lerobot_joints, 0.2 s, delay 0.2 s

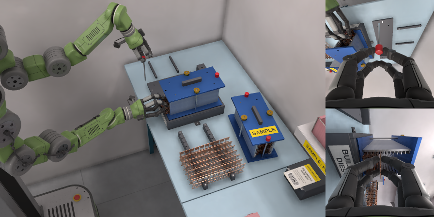R joints -36 0 41 31 54 46 -73, 668 45 100, 100 0 0, 0 1 100, 2, tips 19 -7 144, 18 10 145, -18 10 145, -18 -7 145. L joints 4 9 68 49 142 125 35, 654 212 250, 41 -7 -91, 17 99 0, 12, tips 19 12 146, 18 -16 146, -18 -6 146, -18 4 146. Torso joints 780. Base. Camera 354 -950 1278, 20 62 -76, 94 -33 -3
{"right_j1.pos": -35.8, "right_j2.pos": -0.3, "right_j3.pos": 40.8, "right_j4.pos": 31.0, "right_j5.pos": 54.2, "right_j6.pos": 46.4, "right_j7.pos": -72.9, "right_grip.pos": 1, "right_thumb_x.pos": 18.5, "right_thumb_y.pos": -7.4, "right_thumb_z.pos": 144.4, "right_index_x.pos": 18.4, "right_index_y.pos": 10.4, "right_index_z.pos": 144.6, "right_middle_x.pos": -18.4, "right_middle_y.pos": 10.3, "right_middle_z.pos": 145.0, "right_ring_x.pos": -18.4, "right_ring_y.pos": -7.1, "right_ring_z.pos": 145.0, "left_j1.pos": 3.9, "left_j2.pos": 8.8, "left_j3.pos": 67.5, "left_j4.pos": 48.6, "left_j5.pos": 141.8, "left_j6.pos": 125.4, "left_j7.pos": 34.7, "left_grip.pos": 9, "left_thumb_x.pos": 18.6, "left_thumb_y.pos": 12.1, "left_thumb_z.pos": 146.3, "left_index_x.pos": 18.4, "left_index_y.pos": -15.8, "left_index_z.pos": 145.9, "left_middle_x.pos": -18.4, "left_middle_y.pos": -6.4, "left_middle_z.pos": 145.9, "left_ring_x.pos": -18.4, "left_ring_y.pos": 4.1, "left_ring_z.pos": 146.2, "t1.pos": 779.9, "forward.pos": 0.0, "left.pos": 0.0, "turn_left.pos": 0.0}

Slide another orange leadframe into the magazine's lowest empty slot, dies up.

{"right_j1.pos": -36.1, "right_j2.pos": -1.2, "right_j3.pos": 41.5, "right_j4.pos": 31.3, "right_j5.pos": 54.5, "right_j6.pos": 46.6, "right_j7.pos": -73.3, "right_grip.pos": 4, "right_thumb_x.pos": 18.5, "right_thumb_y.pos": -9.2, "right_thumb_z.pos": 144.2, "right_index_x.pos": 18.4, "right_index_y.pos": 11.2, "right_index_z.pos": 144.9, "right_middle_x.pos": -18.4, "right_middle_y.pos": 10.4, "right_middle_z.pos": 145.7, "right_ring_x.pos": -18.4, "right_ring_y.pos": -9.0, "right_ring_z.pos": 144.9, "left_j1.pos": 3.9, "left_j2.pos": 8.9, "left_j3.pos": 67.5, "left_j4.pos": 48.5, "left_j5.pos": 141.8, "left_j6.pos": 125.4, "left_j7.pos": 34.7, "left_grip.pos": 0, "left_thumb_x.pos": 18.4, "left_thumb_y.pos": -0.9, "left_thumb_z.pos": 140.3, "left_index_x.pos": 15.4, "left_index_y.pos": 3.2, "left_index_z.pos": 137.9, "left_middle_x.pos": -18.4, "left_middle_y.pos": 12.0, "left_middle_z.pos": 136.5, "left_ring_x.pos": -18.4, "left_ring_y.pos": -15.2, "left_ring_z.pos": 135.6, "t1.pos": 779.9, "forward.pos": 0.1, "left.pos": 0.0, "turn_left.pos": 0.0}
